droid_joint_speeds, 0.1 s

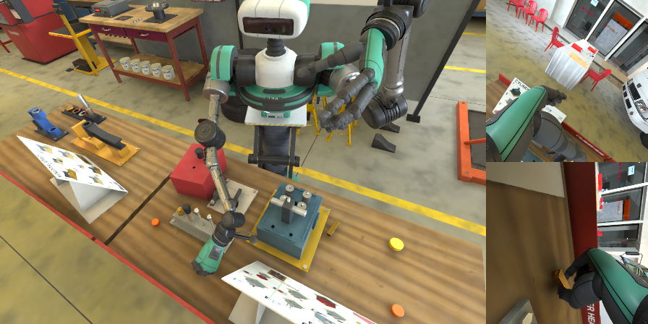R joints 70 6 -78 36 13 -66 37, 691 -198 817, -1 -63 -77, 100 -1 0, 4, tips 15 32 124, 16 59 125, 6 44 72, -10 40 64, -21 40 58. L joints 94 24 -21 84 60 -95 86, 569 109 1422, 22 -87 -45, -93 -33 17, 96, tips 15 12 123, 21 -106 124, 4 -106 125, -13 -107 122, -28 -104 102. Torso joints 276. Base. Camera 938 73 1647, -66 -19 -73, -17 98 -10

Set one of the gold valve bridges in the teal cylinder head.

[0.01, 0.01, 0.00, 0.01, 0.00, -0.01, -0.01, 1.00, 0.007, 0.016, -0.006, 0.006, -0.015, -0.006, 0.000, 0.001, -0.009, 0.000, 0.000, -0.012, 0.000, 0.000, 0.000, 0.00, 0.00, 0.00, 0.00, 0.00, 0.00, 0.00, 0.00, 0.000, 0.000, 0.000, 0.000, 0.000, 0.000, 0.000, 0.000, 0.000, 0.000, 0.000, 0.000, 0.000, 0.000, 0.000, 0.000, 0.000, 0.000, 0.00]
